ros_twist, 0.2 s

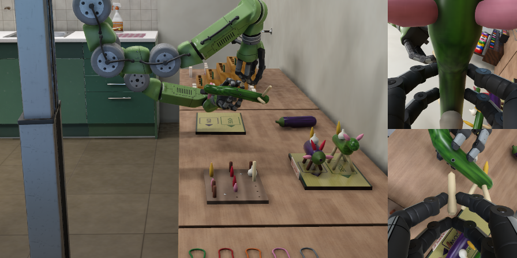R 589 -120 294, 10 39 -92, 80 52 31, 6, tips 18 -11 146, 18 11 147, -18 4 146, -18 -6 146. L 563 -24 227, 20 -93 32, -23 -36 -90, 28, tips 19 22 146, 18 -22 146, -18 -22 146, -18 22 146. Base. Camera 142 -1916 646, 14 95 -27, 99 -14 0

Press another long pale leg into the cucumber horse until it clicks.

right_twist: {linear: {x: -0.012, y: 0.053, z: -0.039}, angular: {x: 0.02, y: 0.00, z: 0.01}}
right_gripper: {position: 0.000}
right_thumb: {thumb_x: 0.000, thumb_y: 0.000, thumb_z: 0.000}
right_index: {index_x: 0.000, index_y: 0.000, index_z: 0.000}
right_middle: {middle_x: 0.000, middle_y: 0.000, middle_z: 0.000}
right_ring: {ring_x: 0.000, ring_y: 0.000, ring_z: 0.000}
left_twist: {linear: {x: 0.000, y: 0.002, z: 0.000}, angular: {x: 0.00, y: 0.00, z: 0.00}}
left_gripper: {position: 0.014}
left_thumb: {thumb_x: 0.000, thumb_y: 0.000, thumb_z: 0.000}
left_index: {index_x: 0.000, index_y: 0.000, index_z: 0.000}
left_middle: {middle_x: 0.000, middle_y: 0.000, middle_z: 0.000}
left_ring: {ring_x: 0.000, ring_y: 0.000, ring_z: 0.000}
cmd_vel: {linear: {x: 0.000, y: 0.000}, angular: {z: 0.00}}
